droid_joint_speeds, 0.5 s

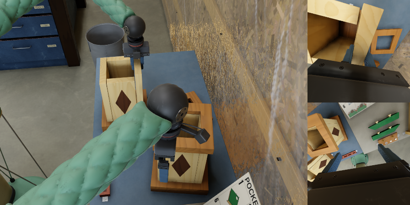R joints 104 36 -90 86 -80 98 -129, 870 -172 512, 0 0 -100, 0 -100 0, 110. L joints 113 68 -119 114 94 -79 -34, 686 424 310, 0 0 -100, 98 22 -1, 30. Torso joints 711. Camera 901 -590 1175, -10 67 -73, 99 12 -2

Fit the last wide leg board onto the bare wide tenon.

[0.00, 0.00, 0.00, 0.00, 0.00, 0.00, 0.00, 0.00, -0.01, 0.01, 0.00, 0.01, -0.01, 0.01, 0.02, 1.00, 0.000]
